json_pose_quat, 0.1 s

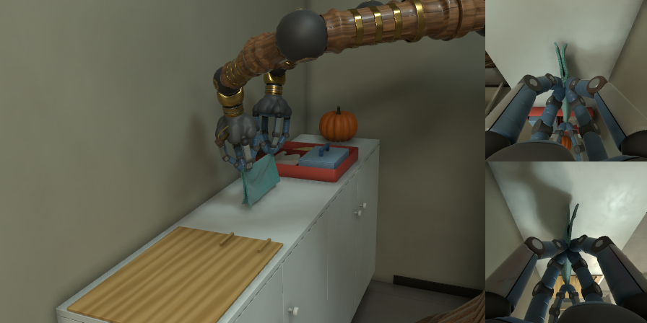R 751 -8 905, 0 27 -96, -71 67 20, 1, tips 0 -10 178, 15 4 178, 2 10 179, -8 1 180. L 748 194 906, 0 -28 -96, 71 68 -20, 1, tips 0 11 179, 15 -4 178, 2 -9 181, -9 0 180. Base. Camera 56 1579 1391, 43 -85 -29, -90 -44 -4
{"right": {"position": [0.751, -0.008, 0.905], "rotation": [0.052, -0.383, 0.913, 0.129], "gripper": 0.001, "thumb": [0.000, -0.010, 0.178], "index": [0.015, 0.004, 0.178], "middle": [0.002, 0.010, 0.179], "ring": [-0.008, 0.001, 0.180]}, "left": {"position": [0.748, 0.194, 0.906], "rotation": [0.055, 0.378, 0.915, -0.131], "gripper": 0.001, "thumb": [0.000, 0.011, 0.179], "index": [0.015, -0.004, 0.178], "middle": [0.002, -0.009, 0.181], "ring": [-0.009, 0.000, 0.180]}, "base": [0.000, 0.000, 0.000]}

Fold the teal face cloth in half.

{"right": {"position": [0.749, -0.008, 0.892], "rotation": [0.054, -0.383, 0.913, 0.128], "gripper": 0.000, "thumb": [0.000, 0.005, 0.169], "index": [-0.007, 0.000, 0.165], "middle": [0.000, -0.014, 0.163], "ring": [0.016, 0.000, 0.163]}, "left": {"position": [0.745, 0.194, 0.893], "rotation": [0.057, 0.376, 0.916, -0.129], "gripper": 0.000, "thumb": [0.000, -0.005, 0.169], "index": [-0.007, 0.000, 0.165], "middle": [0.000, 0.018, 0.163], "ring": [0.016, 0.000, 0.163]}}
